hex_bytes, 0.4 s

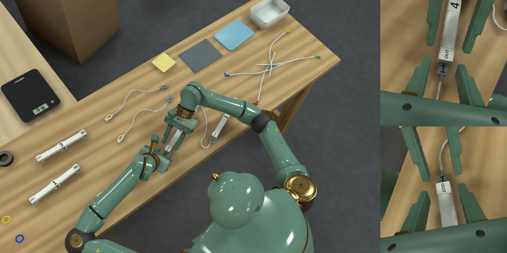R 4 1372 645, -36 69 -63, -87 0 49, 42. L -20 1374 607, 33 75 58, 86 1 -50, 38. Camera 1414, 5 88 46, 100 -6 0

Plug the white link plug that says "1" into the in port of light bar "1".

AFA8D47D874E7FF8ABA8C6775305B57808038929E8
